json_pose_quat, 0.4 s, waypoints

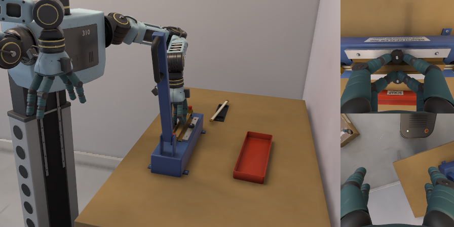R 329 -262 304, 0 0 -100, 0 100 0, 112, tips 19 -66 131, 19 66 131, -19 66 131, -19 -66 131. L 371 237 98, 11 3 -99, -31 95 0, 19, tips 19 17 130, 19 -18 131, -19 -6 127, -19 6 127. Base. Camera 1034 -813 640, -51 77 -38, 82 57 3
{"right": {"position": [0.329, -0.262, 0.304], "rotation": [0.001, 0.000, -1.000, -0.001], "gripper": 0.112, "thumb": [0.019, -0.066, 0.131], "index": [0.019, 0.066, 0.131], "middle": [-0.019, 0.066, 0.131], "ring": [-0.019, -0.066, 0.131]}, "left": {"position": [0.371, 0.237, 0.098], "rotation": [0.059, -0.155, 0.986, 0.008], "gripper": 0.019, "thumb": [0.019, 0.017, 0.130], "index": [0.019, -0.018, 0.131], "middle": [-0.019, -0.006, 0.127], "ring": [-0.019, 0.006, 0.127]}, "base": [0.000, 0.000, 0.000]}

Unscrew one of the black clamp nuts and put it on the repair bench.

{"left": {"position": [0.370, 0.226, 0.100], "rotation": [0.062, 0.153, 0.986, -0.013], "gripper": 0.033, "thumb": [0.019, 0.025, 0.131], "index": [0.019, -0.025, 0.130], "middle": [-0.019, -0.019, 0.129], "ring": [-0.019, 0.019, 0.129]}}
